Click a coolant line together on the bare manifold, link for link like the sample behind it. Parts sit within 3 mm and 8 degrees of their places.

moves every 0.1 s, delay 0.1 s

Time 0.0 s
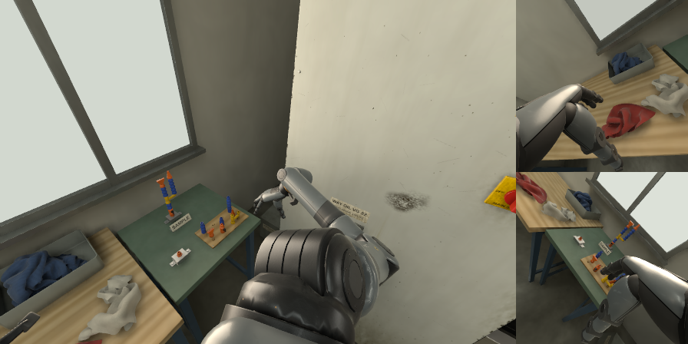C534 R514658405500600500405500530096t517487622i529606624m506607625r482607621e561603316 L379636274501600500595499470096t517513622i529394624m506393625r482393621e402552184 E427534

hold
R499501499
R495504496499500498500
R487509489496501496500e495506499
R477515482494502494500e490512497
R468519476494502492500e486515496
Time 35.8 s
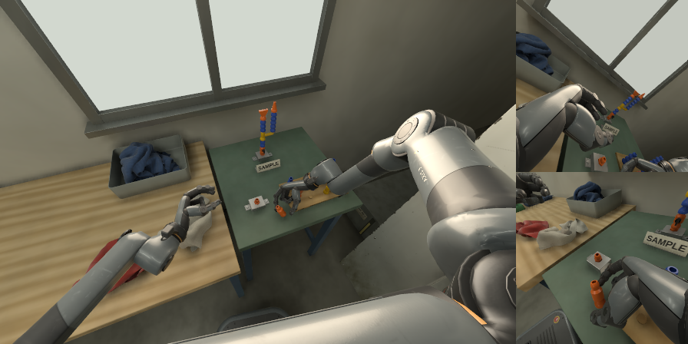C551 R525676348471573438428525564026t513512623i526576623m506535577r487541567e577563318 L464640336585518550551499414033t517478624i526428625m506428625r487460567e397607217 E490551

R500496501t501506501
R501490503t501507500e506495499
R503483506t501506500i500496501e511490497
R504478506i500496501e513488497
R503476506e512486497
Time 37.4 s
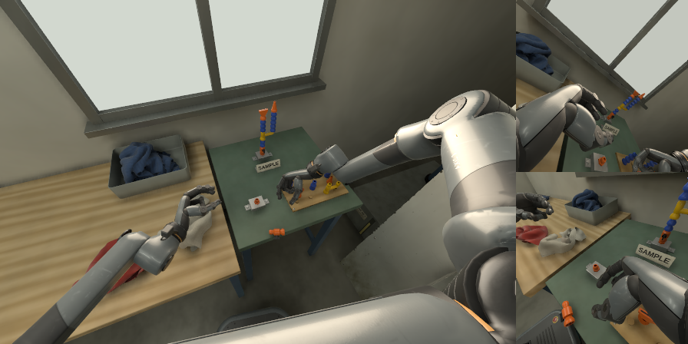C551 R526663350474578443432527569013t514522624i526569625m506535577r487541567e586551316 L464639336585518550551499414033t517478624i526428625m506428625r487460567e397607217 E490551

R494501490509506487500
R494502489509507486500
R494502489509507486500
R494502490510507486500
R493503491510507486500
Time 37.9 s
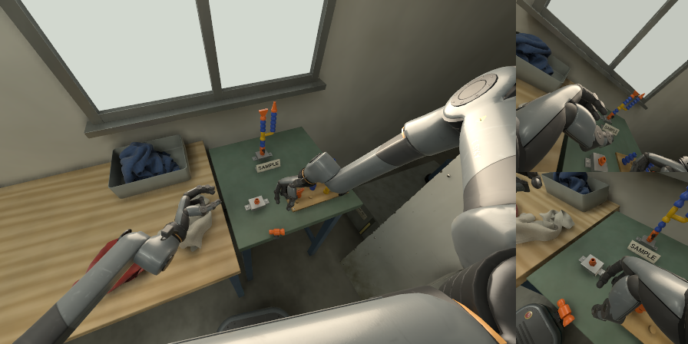C551 R523665345489591460450530581013t514522624i526569625m506535577r487541567e586543315 L464639336585518550551499414033t517478624i526428625m506428625r487460567e397607217 E490551

R493503491509507486500
R494503490509507485500
R494503490510507485500e478498509
R494503490510507485500e481505508
R494504490509507486500e483513507
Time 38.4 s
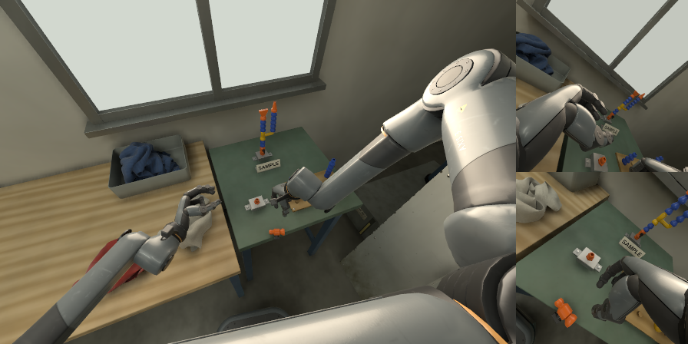C551 R520667340513597479471524593013t514522624i526569625m506535577r487541567e576541320 L464640336585518550551499414033t517478624i526428625m506428625r487460567e397607217 E490551

R493504490509507486500e481517507
R493504490510507485500e479518508
R493504490510507485500e477523506
R493504490510507486500e479527504
R493504491510507486500e476528503
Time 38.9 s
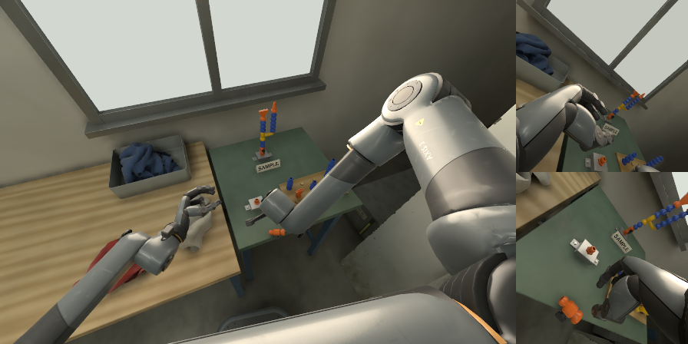C551 R517669335536593492489512599013t514522624i526569625m506535577r487541567e565552323 L464639336585518550551499414033t517478624i526428625m506428625r487460567e397607217 E490551

R493504491509507486500e474529501
R493504491509507485500e471528499
R494504491510507485500
R493505491510507486500
R493505491509507486500
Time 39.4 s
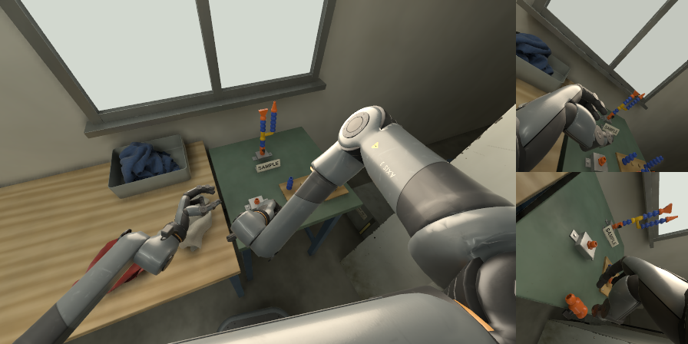C551 R515671330559580501504496600013t514522624i526569625m506535577r487541567e549567322 L464639336585518550551499414033t517478624i526428625m506428625r487460567e397607217 E490551

R494504491509506486500
R494504492509506487500
R495504494507505490500
R497502496504503494500
R499501498502501497500
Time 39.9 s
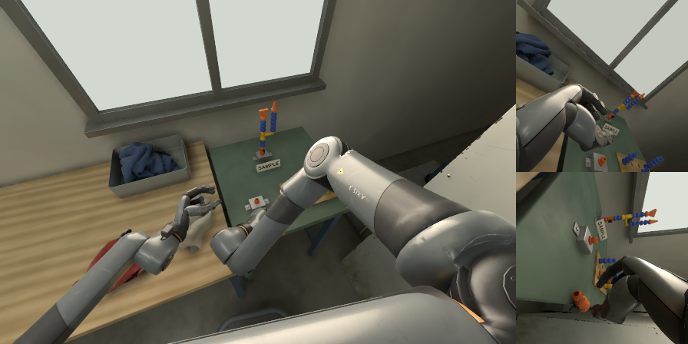C551 R513672327573568504511483598013t514522624i526569625m506535577r487541567e537578316 L464639336585518550551499414033t517478624i526428625m506428625r487460567e397607217 E490551

hold
hold
R500500500
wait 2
R499505499499500500500
R498511499
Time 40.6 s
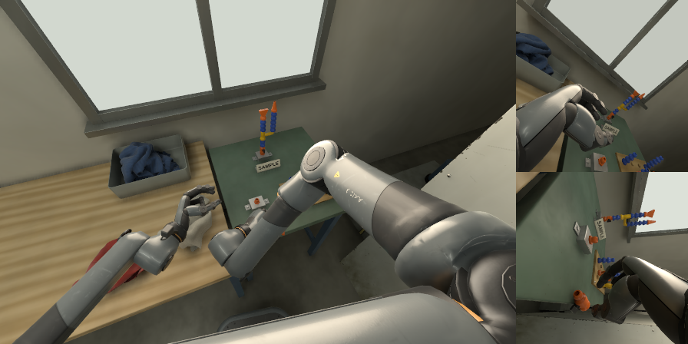C551 R512673327574567504511483598013t514522624i526569625m506535577r487541567e536579316 L464639336585518550551499414033t517478624i526428625m506428625r487460567e397607217 E490551

R498512499499500499500e493506495
R498511499
R499511499
R500511499
R501510500
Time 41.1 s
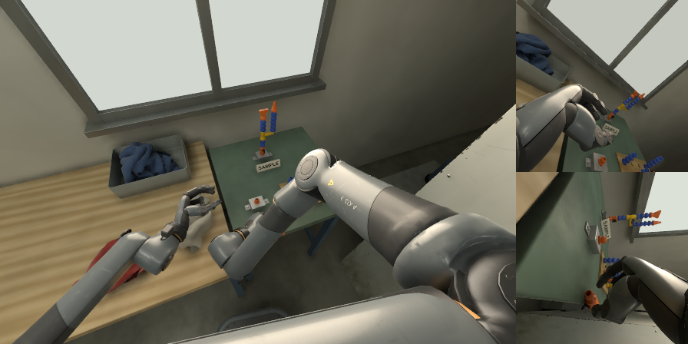C551 R512679326574567503511483598013t514522624i526569625m506535577r487541567e533583313 L464639336585518550551499414033t517478624i526428625m506428625r487460567e397607217 E490551

R500509500
R500506500
hold
hold
hold
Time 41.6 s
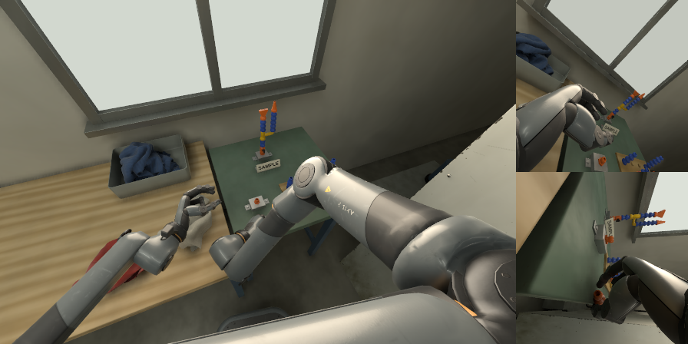C551 R512682326574567503511484598013t514522624i526569625m506535577r487541567e533585312 L464639336585518550551499414033t517478624i526428625m506428625r487460567e397607217 E490551

hold
Rt501508501i500496501
Rt502511500i499492498
Rt502511499
Rt503514498i499492498
Rt503513498i499492498
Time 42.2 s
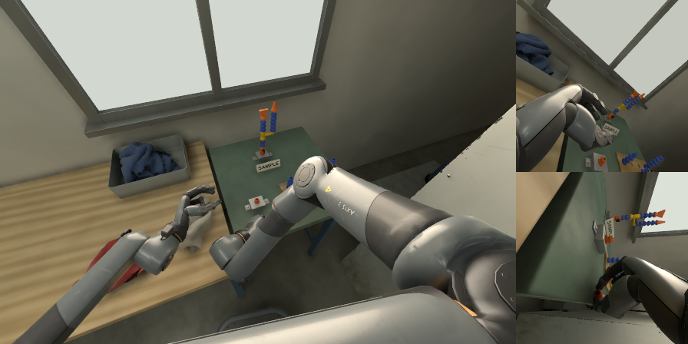C551 R512682326574567503511484598000t516534624i525563624m506535577r487541567e533585312 L464639336585518550551499414033t517478624i526428625m506428625r487460567e397607217 E490551

Rt503514497
Rt503515496
hold
Rt504515496
hold
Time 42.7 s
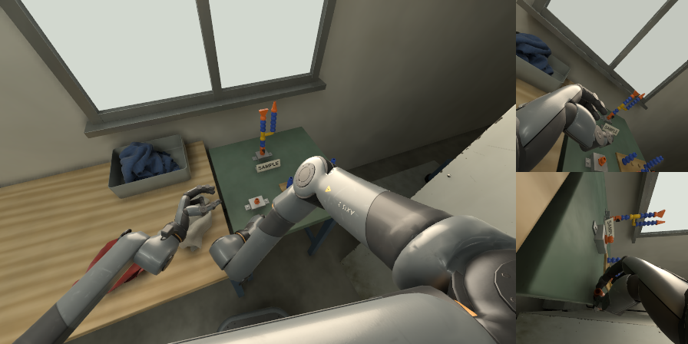C551 R512682326574567503511484598000t516537624i525564624m506535577r487541567e533585312 L464639336585518550551499414033t517478624i526428625m506428625r487460567e397607217 E490551

Rt504513496i499490496
hold
R500499500
R500495500
R500490502499499501500
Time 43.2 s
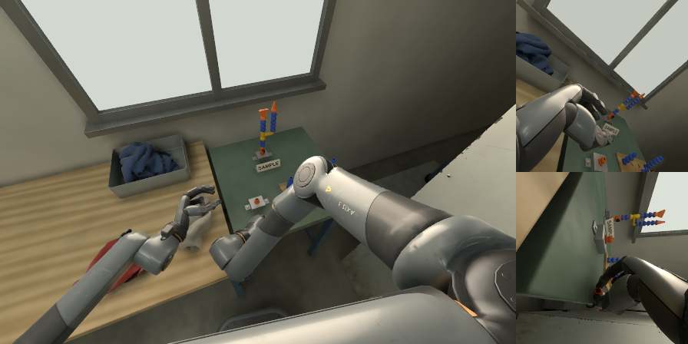C551 R512681326574567503511483598000t516538624i525565624m506535577r487541567e533585312 L464639336585518550551499414033t517478624i526428625m506428625r487460567e397607217 E490551

R500486507498498505500
R501484512497497509500
R501483516495496512500e522470517
R501483518495495513500e524468516
R501486515495496513500e525473512
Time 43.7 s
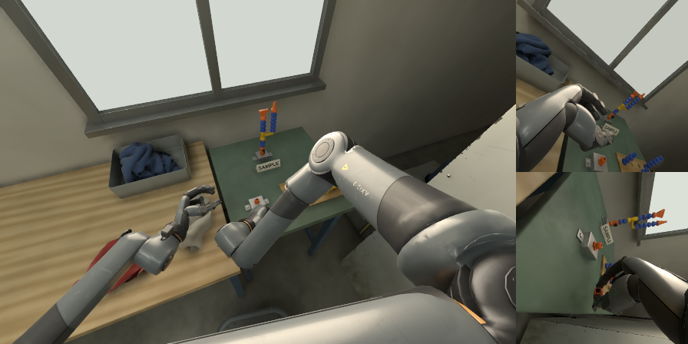C551 R511673333562579503506491599000t517538624i525565624m506535577r487541567e543572320 L464639336585518550551499414033t517478624i526428625m506428625r487460567e397607217 E490551

R502490510495496513500
R503494507495495513500
R505498504494495514500
R505499504494495516500
R505499504494495516500
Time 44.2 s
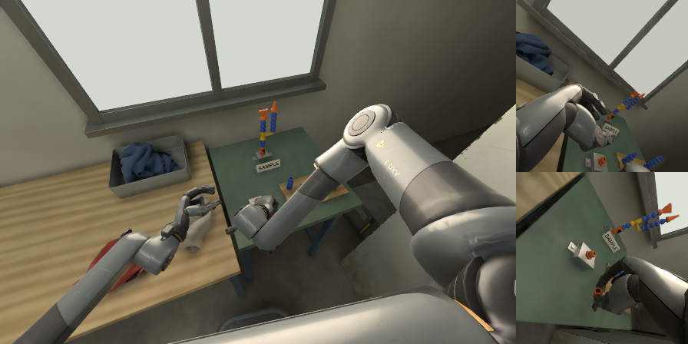C551 R512671337539592499498502600000t517538624i525565624m506535577r487541567e559562323 L464639336585518550551499414033t517478624i526428625m506428625r487460567e397607217 E490551

R505500504494494516500
R505500504494494516500
R505500504494495516500e540499489
R505499504494495516500
R506500504495494516500
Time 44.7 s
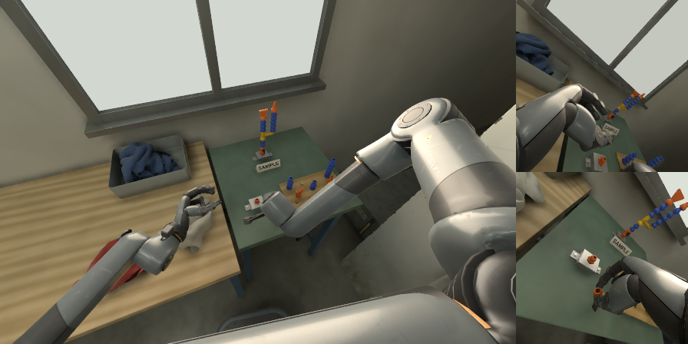C551 R514671339511599490485511598000t517538624i525565624m506535577r487541567e579558318 L464639336585518550551499414033t517478624i526428625m506428625r487460567e397607217 E490551

R505500505495494516500
R505500505494495516500
R504500505494495516500
R504501505494494516500
R505501504494494516500
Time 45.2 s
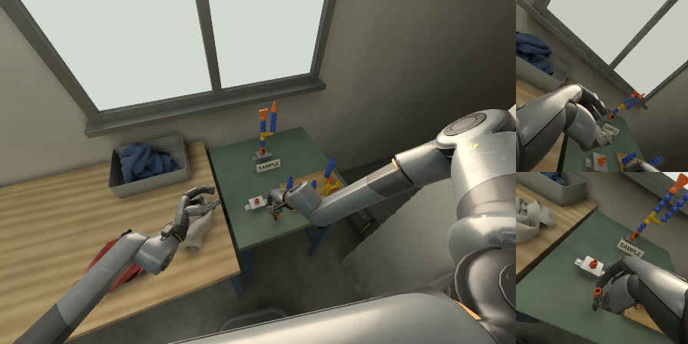C551 R515670341480596478469515594000t517538624i525565624m506535577r487541567e594559310 L464639336585518550551499414033t517478624i526428625m506428625r487460567e397607217 E490551

R505501505494495516500
R504501505494495516500
R504501505494494516500
R505501505494494516500
R504501505494495515500
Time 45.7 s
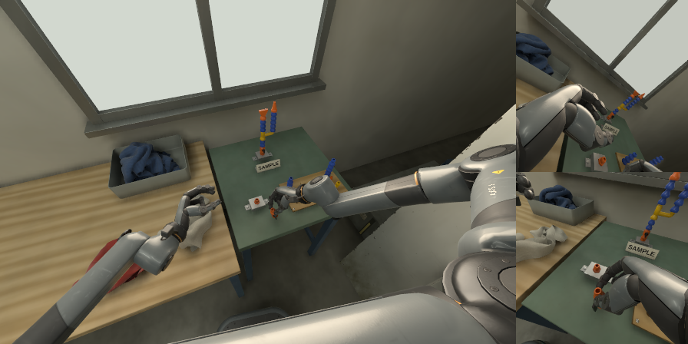C551 R517670343459585466456514589000t517538624i525565624m506535577r487541567e603570300 L464639336585518550551499414033t517478624i526428625m506428625r487460567e397607217 E490551

R503501504495496514500
R502501503496497511500
R501501502498498508500
R500500501499499504500
hold
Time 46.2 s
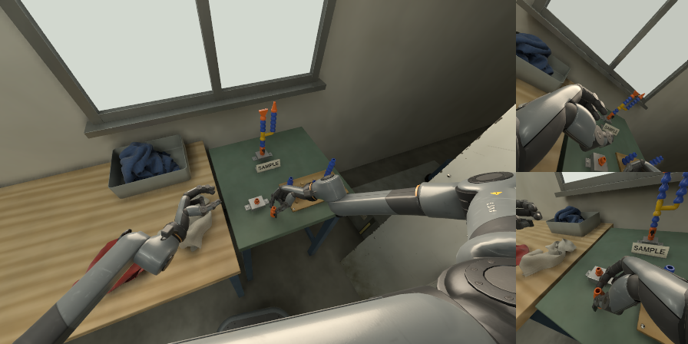C551 R518670345447574458449512585000t517538624i525565624m506535577r487541567e604577296 L464639336585518550551499414033t517478624i526428625m506428625r487460567e397607217 E490551

R500500500500500500500
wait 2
R500503500
R500507499
R500508499
R500506500
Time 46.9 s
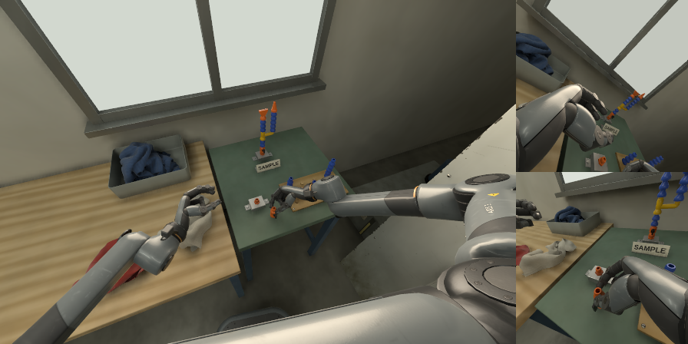C551 R518673344447574458449512585000t517538624i525565624m506535577r487541567e603579296 L464639336585518550551499414033t517478624i526428625m506428625r487460567e397607217 E490551

R500504500
R500501500
hold
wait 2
R500501500
R499501500500500499500
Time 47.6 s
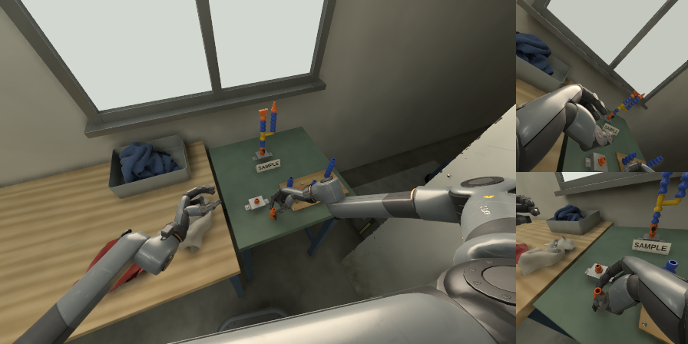C551 R518674345447574458449511585000t517538624i525565624m506535577r487541567e603580296 L464639336585518550551499414033t517478624i526428625m506428625r487460567e397607217 E490551

hold
hold
hold
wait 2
Rt500492500i500504500
Rt499490501
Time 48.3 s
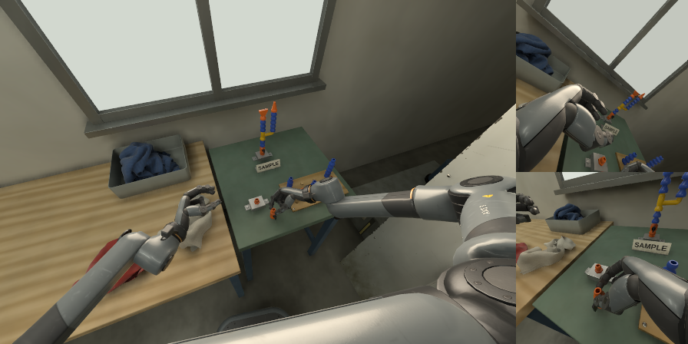C551 R518674345448575458449512585000t517537624i525566624m506535577r487541567e603580296 L464639336585518550551499414033t517478624i526428625m506428625r487460567e397607217 E490551

Rt499488501
Rt498487501i500504500
R500500500t498490500i501506500
Rt498491499i501507500
Rt499491499i501507501
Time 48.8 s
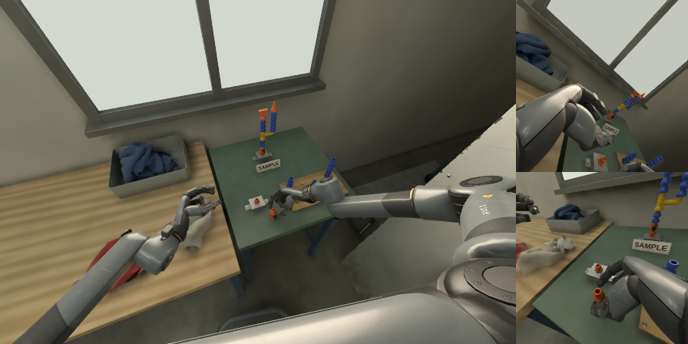C551 R518674345448575458449512585019t514519624i526575624m506535577r487541567e602580296 L464639336585518550551499414033t517478624i526428625m506428625r487460567e397607217 E490551

Rt499494499
hold
hold
hold
R502493501
R503486503
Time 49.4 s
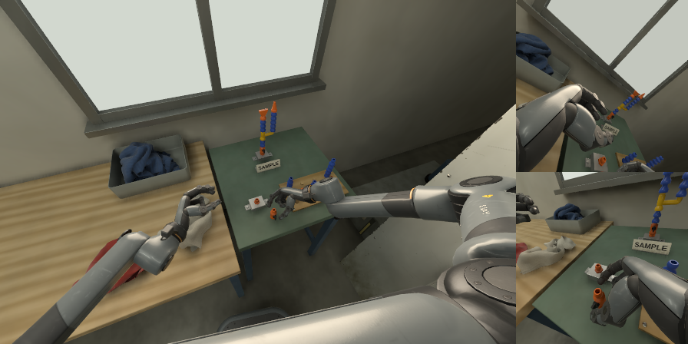C551 R518674344448574458449512585026t513514623i526578625m506535577r487541567e603579296 L464639336585518550551499414033t517478624i526428625m506428625r487460567e397607217 E490551

R503485502501503497500
R501489500501507494500
R499492499502511492500
R498495498503513490500
R498496498503513489500
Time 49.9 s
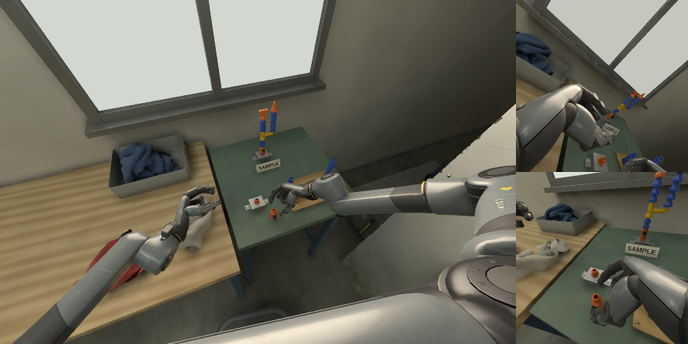C551 R518668345452582468464514592026t513514623i526578625m506535577r487541567e606571296 L464639336585518550551499414033t517478624i526428625m506428625r487460567e397607217 E490551

R497496498503513489500e496483511
R497496499503514489500
R497496499503514489500
R498496498502514489500
R498496498503514489500
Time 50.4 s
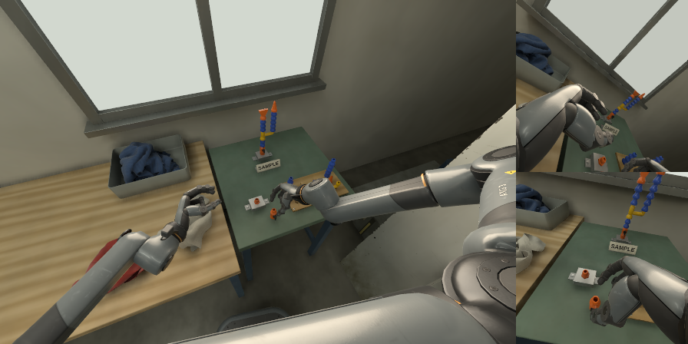C551 R517666345463592484492514599026t513514623i526578625m506535577r487541567e603564302 L464639336585518550551499414033t517478624i526428625m506428625r487460567e397607217 E490551

R497497498503513489500
R497497498503513488500e484500514
R496496499503514488500
R496497498503514488500
R496497498503514489500
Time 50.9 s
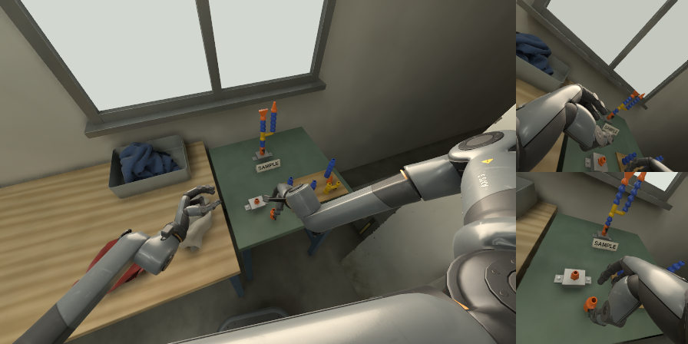C551 R516664345479598496518508598026t513514623i526578625m506535577r487541567e595566309 L464639336585518550551499414033t517478624i526428625m506428625r487460567e397607217 E490551

R496496499503513489500
R497496499503513488500e475508513
R497497499503514489500e473507513
R496498499502512490500
R497498500502509492500
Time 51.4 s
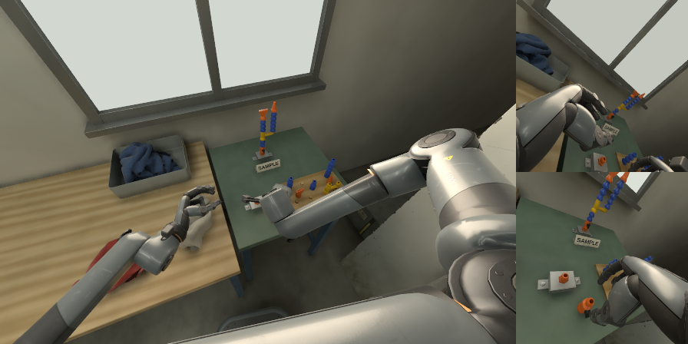C551 R515663344499600504543497590026t513514623i526578625m506535577r487541567e582570315 L464639336585518550551499414033t517478624i526428625m506428625r487460567e397607217 E490551

R499498500501505496500
hold
hold
hold
R499491500
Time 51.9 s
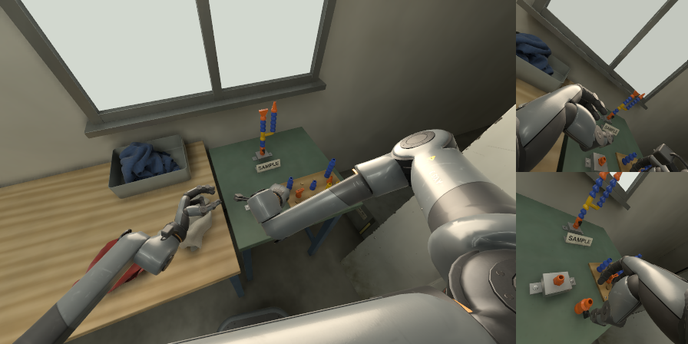C551 R515662344505600505548494588026t513514623i526578625m506535577r487541567e579571315 L464639336585518550551499414033t517478624i526428625m506428625r487460567e397607217 E490551

R499481500
R500469500
R501462500e510479501
R500466500e505480502
R500477500
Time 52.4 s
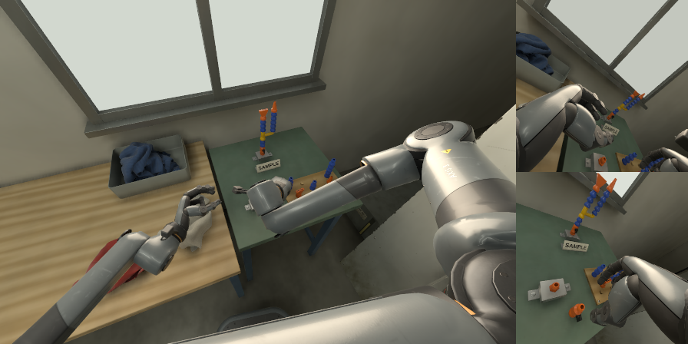C551 R515648344504600505548494588026t513514623i526578625m506535577r487541567e583563316 L464639336585518550551499414033t517478624i526428625m506428625r487460567e397607217 E490551

R500488500
hold
hold
hold
R499500499
R496499498499498500500
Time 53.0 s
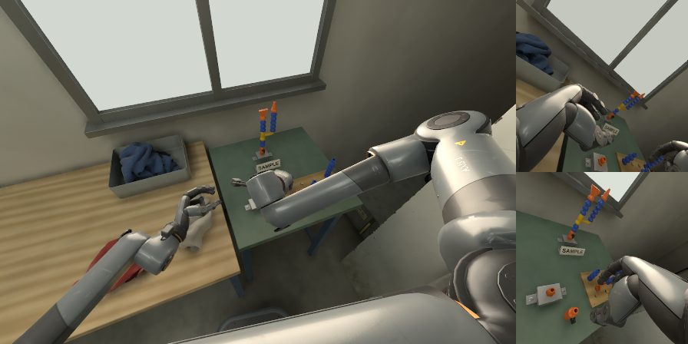C551 R515644344505600505548494588026t513514623i526578625m506535577r487541567e584561316 L464639336585518550551499414033t517478624i526428625m506428625r487460567e397607217 E490551

R491497495497496501500e502506498
R486494493495493502500e505513495
R482490490494490503500e506514494
R479486489493487503500e508517492
R478482490493485504500e508520490
